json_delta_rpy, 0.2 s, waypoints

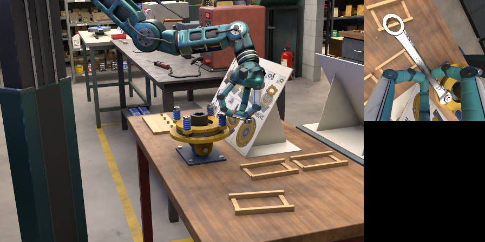R 598 62 153, -12 -32 -94, -95 31 2, 9, tips 0 -8 135, 21 12 137, -6 3 136. Base. Camera 1095 -1079 529, -49 82 -29, 86 50 -4

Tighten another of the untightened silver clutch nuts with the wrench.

{"arm": {"position": {"x": -7.5, "y": -2.0, "z": -0.1}, "rotation": {"roll": 0.0, "pitch": 0.0, "yaw": -3.5}, "grip": 0.00, "thumb": {"thumb_x": 0.0, "thumb_y": 2.7, "thumb_z": -1.4}, "index": {"index_x": -5.8, "index_y": -3.3, "index_z": -3.9}, "middle": {"middle_x": 5.5, "middle_y": -2.7, "middle_z": -4.1}}}
